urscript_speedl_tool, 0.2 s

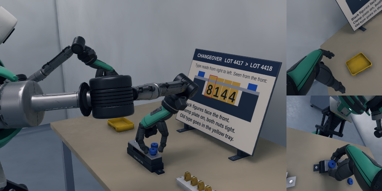R 15 444 981, 1 100 1, -100 1 5, 29, tips 16 24 124, 24 68 126, 6 67 125, -10 42 57, -22 41 51. L -167 354 1399, 0 100 0, -88 0 -48, 96, tips 15 12 123, 23 -106 124, 6 -106 125, -10 -40 66, -21 -39 60. Base. Camera 511, -1 27 96, 100 4 0

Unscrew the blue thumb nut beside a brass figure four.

speedl(in_tool([-0.004, -0.002, -0.002, 0.01, 0.01, 2.22]), a=5) # right
rq_move(174) # right
set_thumb([-0.005, 0.002, 0.000]) # right
set_index([0.001, -0.006, -0.002]) # right
set_middle([0.000, 0.000, 0.000]) # right
set_ring([0.000, -0.002, 0.018]) # right
set_little([0.002, -0.001, 0.008]) # right
speedl(in_tool([0.000, 0.000, 0.000, 0.00, 0.00, 0.00]), a=5) # left
rq_move(0) # left
set_thumb([0.000, 0.000, 0.000]) # left
set_index([0.000, 0.000, 0.000]) # left
set_middle([0.000, 0.000, 0.000]) # left
set_ring([0.000, 0.000, 0.000]) # left
set_little([0.000, 0.000, 0.000]) # left
set_base([0.000, 0.000, 0.00])
